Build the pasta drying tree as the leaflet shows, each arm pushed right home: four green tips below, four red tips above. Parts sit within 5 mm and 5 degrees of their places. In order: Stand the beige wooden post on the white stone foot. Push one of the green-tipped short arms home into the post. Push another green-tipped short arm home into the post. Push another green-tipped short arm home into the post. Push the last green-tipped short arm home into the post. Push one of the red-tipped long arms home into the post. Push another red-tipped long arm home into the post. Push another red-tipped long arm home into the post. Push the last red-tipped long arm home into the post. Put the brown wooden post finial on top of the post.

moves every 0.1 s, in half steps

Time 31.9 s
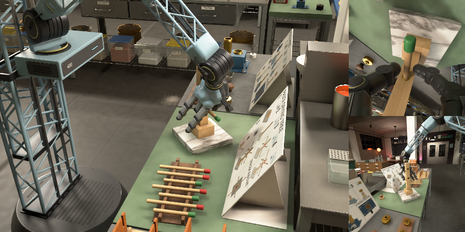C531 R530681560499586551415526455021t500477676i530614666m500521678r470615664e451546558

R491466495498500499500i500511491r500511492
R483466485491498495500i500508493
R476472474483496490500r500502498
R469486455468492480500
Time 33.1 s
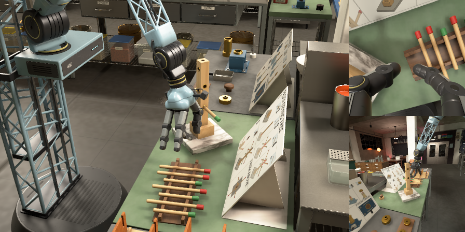C531 R512686528525596487443503418021t500477676i530624657m500521678r470624657e440524575

R488536436494472534500
R490538428500474547500
R492536429505476553500
R491534434509478555500e572596471
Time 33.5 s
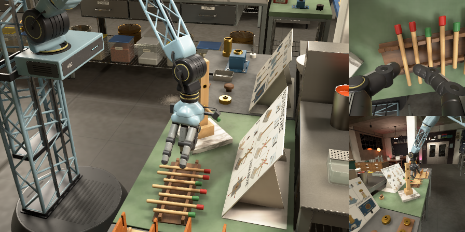C531 R509693513494599491462490408021t500477676i530624657m500521678r470624657e454537573

R492534436511480551500e559604454
R493534442511484547500e554610451
R495536447512486545500e546616451
R494546456512488538500
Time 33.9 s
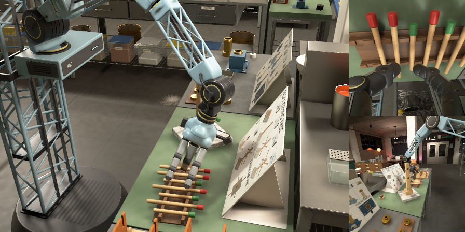C531 R506700502463593498477489403021t500477676i530624657m500521678r470624657e464559563

R494556464511492532500
R495538478506496520500
R499516494
hold
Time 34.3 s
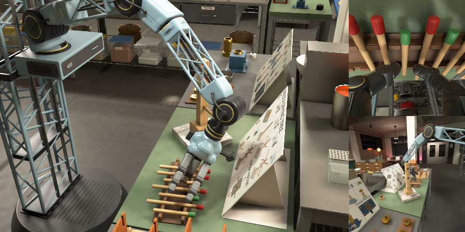C531 R505707498452588501481491402021t500477676i530624657m500521678r470624657e470576558

hold
hold
hold
R500510500t500503500m500497500
